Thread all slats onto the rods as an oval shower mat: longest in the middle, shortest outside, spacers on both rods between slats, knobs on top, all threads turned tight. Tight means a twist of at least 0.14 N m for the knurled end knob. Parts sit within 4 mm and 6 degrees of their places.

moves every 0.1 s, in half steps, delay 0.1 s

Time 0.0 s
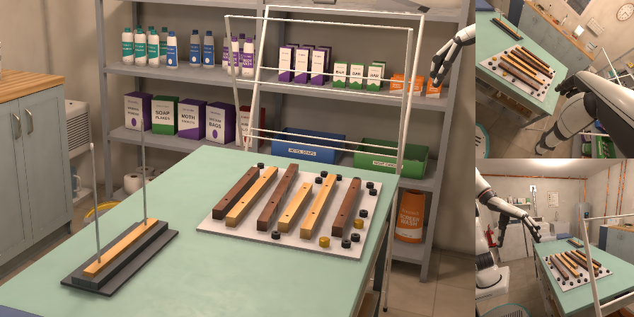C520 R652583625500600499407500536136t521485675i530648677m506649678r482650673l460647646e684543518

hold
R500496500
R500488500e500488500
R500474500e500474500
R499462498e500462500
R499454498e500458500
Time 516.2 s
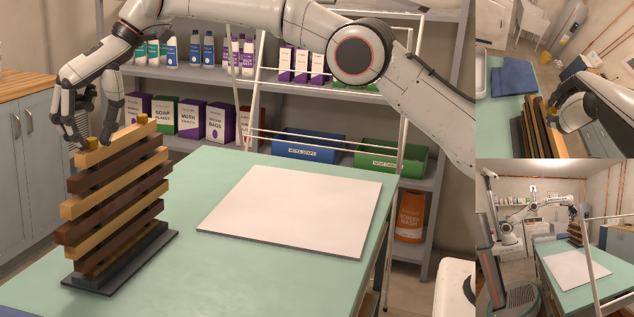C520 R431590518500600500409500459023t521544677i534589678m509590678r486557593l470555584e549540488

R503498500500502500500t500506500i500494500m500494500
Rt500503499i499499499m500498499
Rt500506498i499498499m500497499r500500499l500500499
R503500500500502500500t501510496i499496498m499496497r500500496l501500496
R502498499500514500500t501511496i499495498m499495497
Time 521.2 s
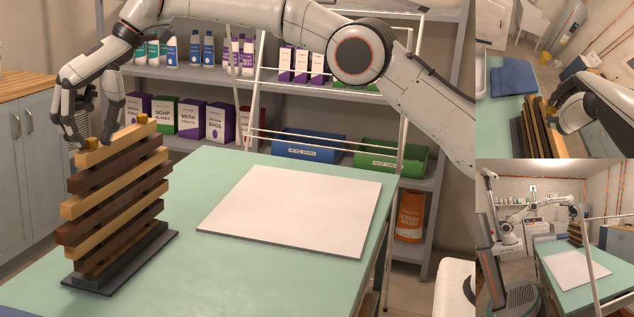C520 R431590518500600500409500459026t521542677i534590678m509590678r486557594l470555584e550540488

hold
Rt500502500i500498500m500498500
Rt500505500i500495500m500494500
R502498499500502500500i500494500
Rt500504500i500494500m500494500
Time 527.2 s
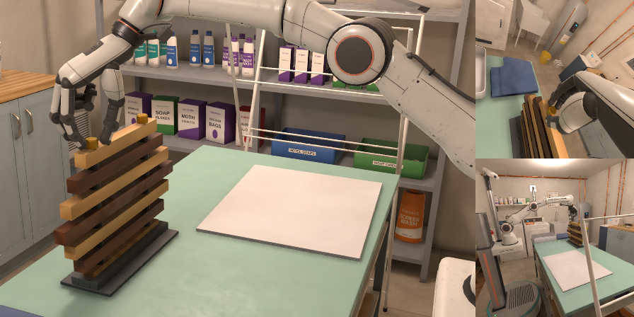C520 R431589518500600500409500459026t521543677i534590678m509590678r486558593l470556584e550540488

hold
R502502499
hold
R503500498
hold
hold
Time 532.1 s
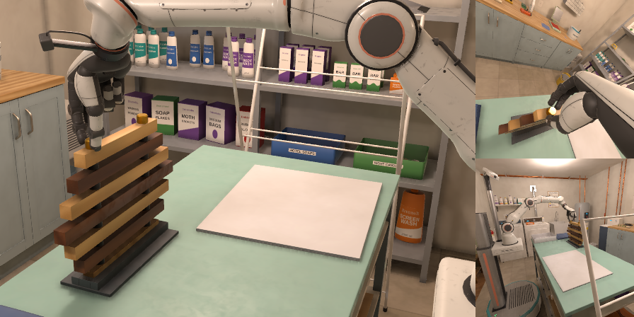C520 R430589518501600500447500585025t521543677i534589678m508590678r486561580l469560572e551529468

R507498502500430503500r500497509l500498504
R504498502498434504500t501500500r500499507l501497508
R504498502498438504500r500499504l500499505
R502498503497442502500t500501500r500500503l500500504
R501498502497444502500r500500503l501500502
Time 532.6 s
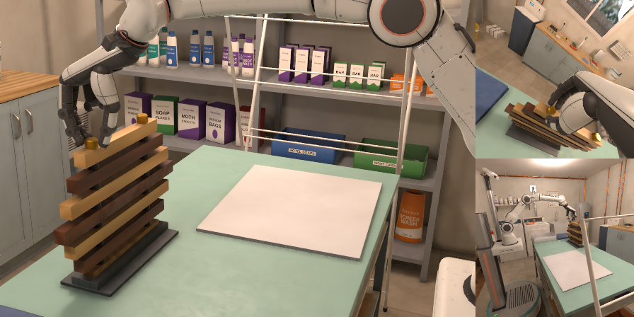C520 R431589518501600501407501537026t521542677i534590678m508590678r486558588l469556580e560522473

R501500502497442502500r500500503l501500502
R503500500497440502500r500500503l501500502
R503500500497438502500l500500502
R501500502496440501500r500499502
R503502500497450500500r500499502l501499501
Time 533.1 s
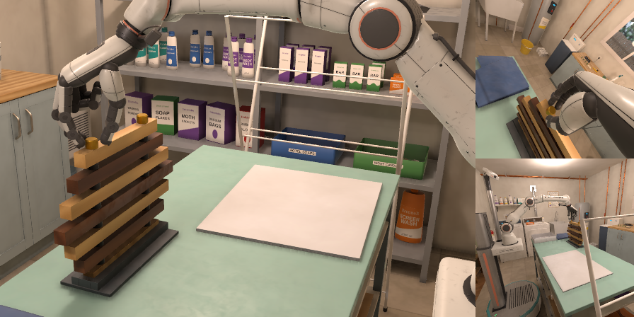C520 R431589518500600501402500481025t521543676i534590678m508590678r486558592l469556584e556529482

R503502500497466500500l501499501
R503500498497482500500
R504502499497494500500
hold
hold
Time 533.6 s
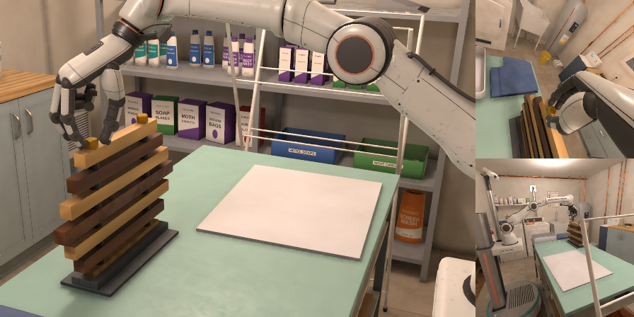C520 R431589518500600500409500460025t521543676i534590678m508590678r486557594l470555585e550540488

hold
hold
hold
R502500499
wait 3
Rt500504500i500495500m501496500
Rt500505500i500494500
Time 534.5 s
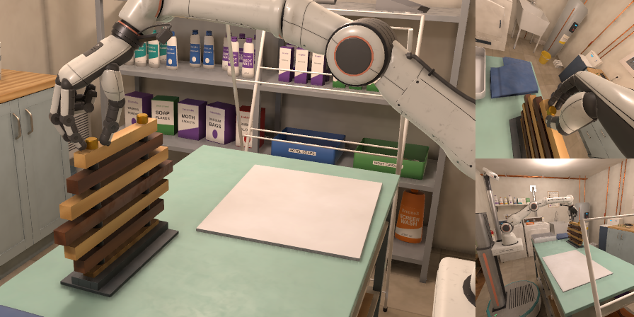C520 R431590518500600500408500460025t521543676i534590678m508590678r486557594l470555585e550540488

Ri500494500m500496500
R503498500500502500500t500499500i500499499m500495500
Rt500499500
R503498500500504500500t500502499i499497499m500501500
R504496499500516500500t501507498i499495499m500500499r500500498l500500499
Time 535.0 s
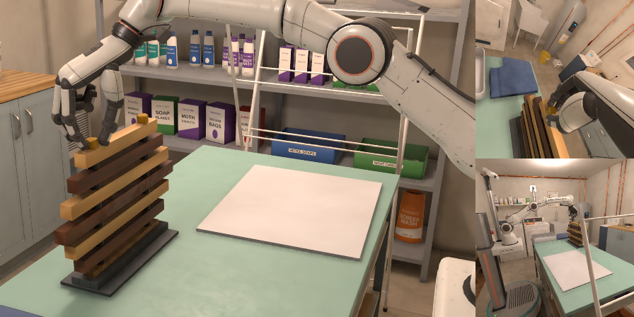C520 R430590518500600500408500461018t521545677i534586678m509584678r486557594l470555585e550540488

R503496498500530500500m500498499r500500496l501500496
R503496498501546502500t501506499i499495499m500497499r500500496
R503496498501558502500t502506499i499495499m499496499r500500496l501501496
R505494496501560502500t502508498i499494498m499496498r500500496l501501496
R504496499501556502500t502509498r500501496
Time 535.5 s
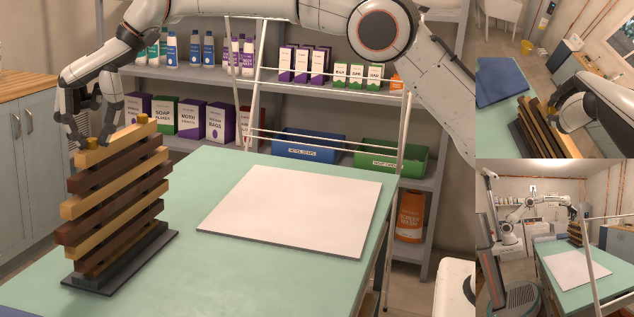C520 R431590518500600499400500494016t520546676i534584678m509584678r486557589l470556580e557528481

R502496499503556500500t502510497i499494498r500501496l500501497
R502494499503554500500t502510498r500501496l500501497
R502494499503556500500i499493498r500501496l500501497
R502494499502558499500r499501497l500501497
R502496499502564499500
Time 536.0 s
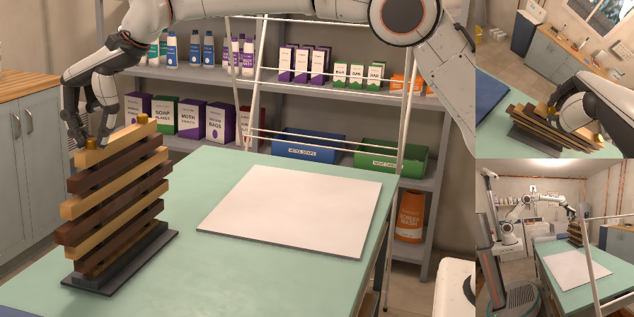C520 R431590518499600499411500546015t519548676i534584678m508584677r486558583l470558575e561522473

R500496500503568498500t504508498r499502498l500501498
R500496500503572498500
R499496498503574498500
R502496499503560498500r500502499
R503496500502540499500
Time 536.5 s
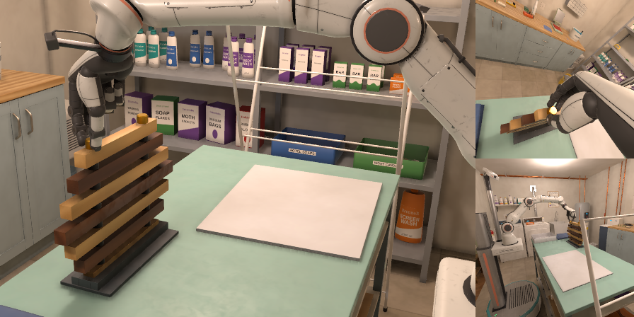C520 R430589517499600499457500590015t519547677i534582678m508585677r485560580l469559572e551529468

R506496501502520499500
R506498501500508497500
Ri499497499
Rt503510497m500494498
Rt503508498m500495498
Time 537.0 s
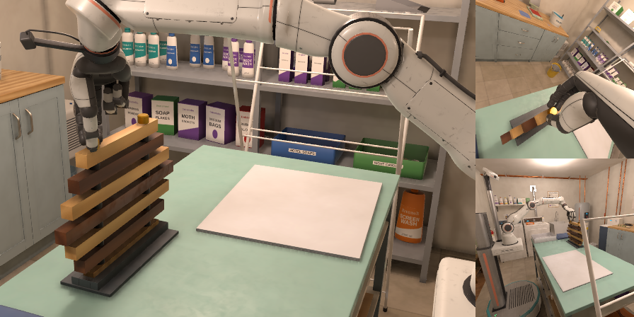C520 R430589517500600500475500597015t521547677i534581677m508585678r486561579l469559572e545536467

Rt501503499i500499499m500498499
Rt500499500i500501500m500501500
R503498500503498500500t500499500
R503498500503496500500t500499500i500502500m500502500
R503498500501488502500t500498500i500502500m500503500
R504498502502474503500t500496500i500504500m500504500
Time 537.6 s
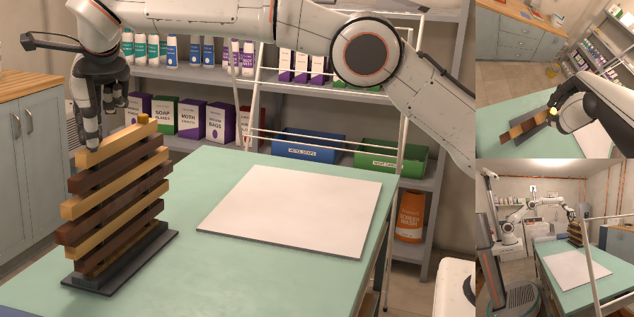C520 R430589517500600501473499596019t520545677i534583677m509587678r486561579l469559572e546535467

R506498501504456505500t500497500m500502500
R507498500502440506500t500499500i500503500r500499501l500499501
R507498500503434508500t501501500i500503500r500497504l501498505
R506496501503434508500r500498504l501496506
R507496502503438508500r500498509l501498507
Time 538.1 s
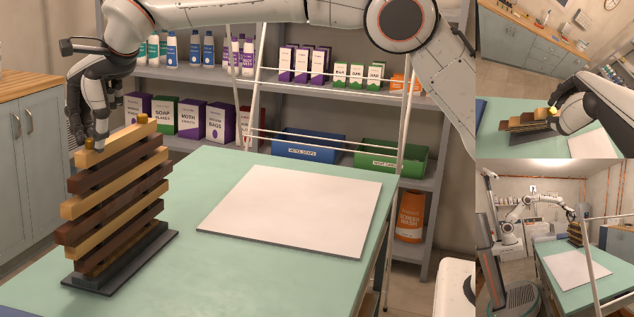C520 R431590517497600503434495575026t520542677i534588677m509590678r486560581l469558574e559522468

R505496504502444506500i499501501r500500506
R505496504502448506500r500499503l501500503
R504496502501454504500r500500503l501500502
R504496505500454503500l501500503
R502498503497454502500r500500503
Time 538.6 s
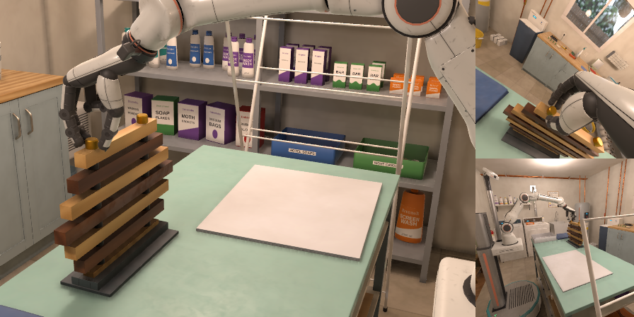C520 R431590517493600504405492531026t521543677i533590678m509590678r486558590l470555581e565518473

R502498503497460502500r500500502l500500502
R501498502497468502500r500499502
R501496502497480502500
hold
hold
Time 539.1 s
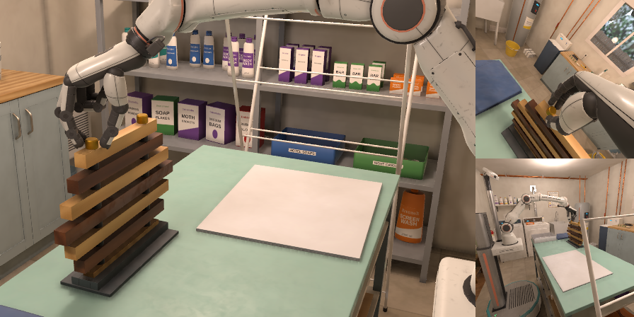C520 R431590518491600501400491499026t521543677i533590678m509590678r486557594l470555584e563522479

R503498500500500500500t500501500i500498500
R503498500t500505500i500494500m500495500
Rt500505500i500494500
Rt500505500i500493500m500495500
Rt500500499i500499499m500495500
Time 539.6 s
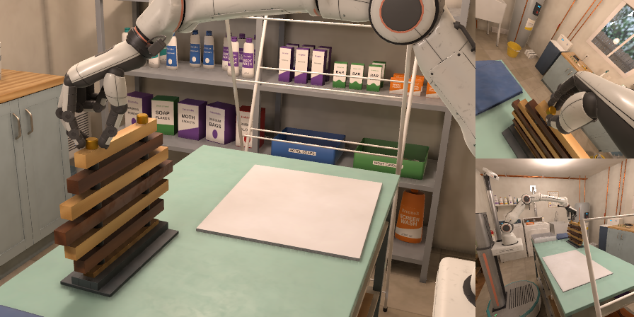C520 R431590518491600500400491499019t521546677i534586679m509586678r486557594l470555584e563522479

Rm500495500
Rt501509498i499493498m500497498r500500499
Rt502522494i498487497m500494496r500500496l501501497
Rt503527492i498485496m500491495l501501496
Rt502524492r500500496
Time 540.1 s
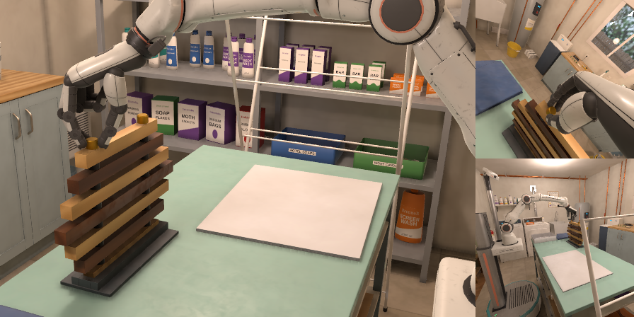C520 R431590518491600500400491499014t521547676i534584679m509583678r486557592l470555584e563522479

Rr500500496l501501496
Rr500500496
Rr500501496l501501497
Rr500501496l500501497
hold
